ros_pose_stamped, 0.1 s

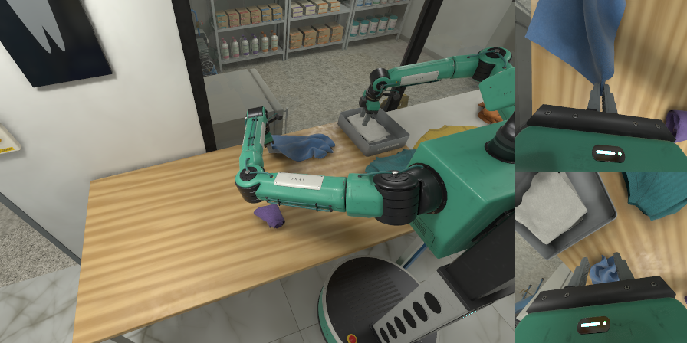R 622 -73 210, 9 -1 -100, -94 34 -8, 48. L 665 375 116, 0 -27 -96, -100 -1 0, 6. Base. Camera -215 689 990, 64 -18 -74, -30 -95 -2
right_pose: {position: {x: 0.6218, y: -0.0730, z: 0.2096}, orientation: {x: -0.575, y: 0.817, z: -0.028, w: 0.034}}
right_gripper: {position: 0.0479}
left_pose: {position: {x: 0.6651, y: 0.3751, z: 0.1161}, orientation: {x: 0.702, y: -0.698, z: 0.097, w: 0.097}}
left_gripper: {position: 0.0056}
base: {forward: 0.0000, left: 0.0000, turn_left: 0.000}

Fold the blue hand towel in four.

right_pose: {position: {x: 0.6217, y: -0.0731, z: 0.2097}, orientation: {x: -0.575, y: 0.817, z: -0.028, w: 0.035}}
left_pose: {position: {x: 0.6562, y: 0.3831, z: 0.1147}, orientation: {x: 0.702, y: -0.698, z: 0.100, w: 0.101}}
left_gripper: {position: 0.0069}
base: {forward: 0.0000, left: 0.0001, turn_left: 0.000}
